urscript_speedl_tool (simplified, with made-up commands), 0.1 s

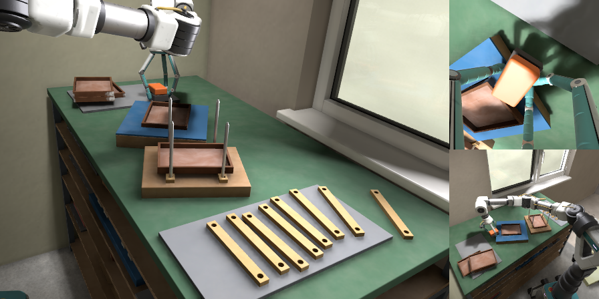R -181 433 1260, 4 98 -21, 86 8 51, 36, tips 0 -42 199, 5 15 194, -5 14 193. Base. Camera 1290, 4 44 90, 100 -8 0

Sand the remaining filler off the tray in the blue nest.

speedl(in_tool([-0.101, 0.142, 0.029, 0.00, 0.00, 0.00]), a=5)
rq_move(224)
set_thumb([0.000, 0.000, 0.000])
set_index([0.000, 0.000, 0.000])
set_middle([0.000, 0.000, 0.000])
set_base([0.000, 0.000, 0.00])
